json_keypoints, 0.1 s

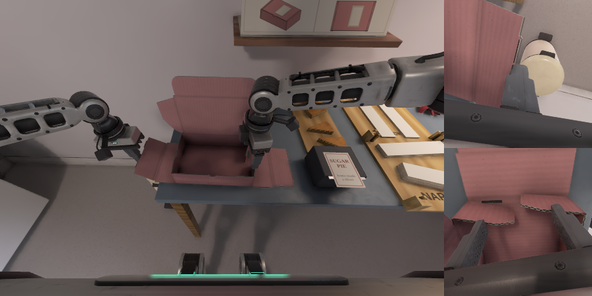R 409 -91 71, -1 0 -100, -99 -14 1, 81. L 415 275 36, -1 -14 -99, 4 99 -14, 0. Base. Head 0 53. Camera 112 1 490, 60 0 -80, 0 -100 0
{"right": {"points": [409.3, -90.7, 191.1, 458.4, -83.8, 70.8, 358.7, -97.8, 71.4]}, "left": {"points": [416.0, 292.5, 155.2, 415.2, 285.1, 35.0, 414.4, 265.3, 37.9]}, "base": [0.0, 0.0, 0.000], "head": [-0.001, 0.926]}

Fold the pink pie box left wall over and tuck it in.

{"right": {"points": [406.9, -92.0, 173.4, 454.5, -84.9, 52.3, 353.7, -98.9, 54.7]}, "left": {"points": [417.6, 286.9, 168.5, 415.8, 258.4, 51.5, 414.9, 239.0, 58.0]}, "base": [0.0, -0.1, 0.000]}
